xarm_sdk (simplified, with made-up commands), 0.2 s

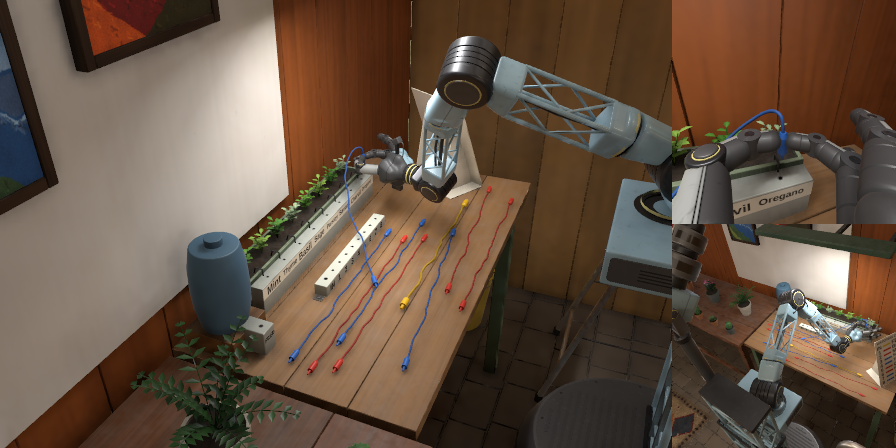R 892 -175 952, 95 -30 0, -30 -95 1, 4, tips 0 -16 157, 30 95 176, 0 12 159, -30 95 176. Base. Camera 168 1403 1750, 40 -76 -51, -90 -44 -3
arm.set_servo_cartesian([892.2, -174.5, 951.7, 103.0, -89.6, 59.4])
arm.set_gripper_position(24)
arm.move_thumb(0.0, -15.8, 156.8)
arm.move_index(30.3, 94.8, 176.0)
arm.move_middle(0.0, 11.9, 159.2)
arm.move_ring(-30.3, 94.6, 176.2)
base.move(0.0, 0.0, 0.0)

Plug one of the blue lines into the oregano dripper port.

arm.set_servo_cartesian([894.4, -175.2, 932.6, 103.3, -89.6, 59.2])
arm.set_gripper_position(0)
arm.move_thumb(0.0, -4.4, 150.0)
arm.move_index(30.3, 94.7, 176.0)
arm.move_middle(0.0, -8.1, 146.3)
arm.move_ring(-30.3, 94.5, 176.2)
base.move(0.1, 0.0, 0.0)
